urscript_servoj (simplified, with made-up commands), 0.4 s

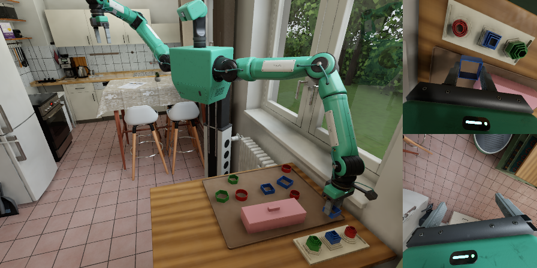R joints 5 128 23 103 -45 104 -154, 397 -418 709, 0 0 -100, 0 100 0, 110. L joints 7 99 -70 72 -47 38 19, 223 830 114, -1 0 -100, 91 -42 -1, 43. Torso joints 853. Base. Camera 996 850 757, -66 -60 -45, -66 75 -2
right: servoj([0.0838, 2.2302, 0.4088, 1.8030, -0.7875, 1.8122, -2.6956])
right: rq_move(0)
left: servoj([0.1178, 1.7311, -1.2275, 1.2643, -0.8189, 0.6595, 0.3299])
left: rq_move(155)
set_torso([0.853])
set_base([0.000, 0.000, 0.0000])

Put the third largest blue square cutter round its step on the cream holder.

right: servoj([0.0861, 2.2288, 0.4080, 1.8041, -0.7879, 1.8132, -2.6952])
left: servoj([0.1846, 1.5592, -1.0431, 1.0169, -1.0437, 0.8688, 0.2303])
left: rq_move(169)
set_base([0.000, 0.000, 0.0003])
